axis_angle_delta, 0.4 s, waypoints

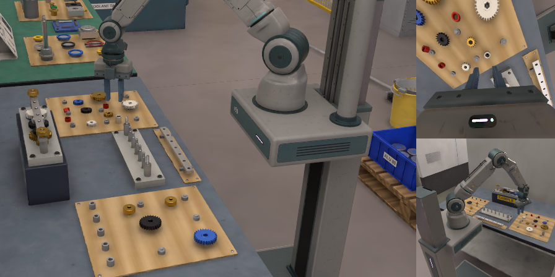R 510 -273 99, -1 0 -100, -91 42 1, 30. Base. Camera 768 1485 870, -28 -84 -46, -96 29 5

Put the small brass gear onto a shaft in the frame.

position: 1.0 -6.3 -2.3; rotation: 0.00 -0.01 1.00 26.7
base: 0.0 0.0 0.0
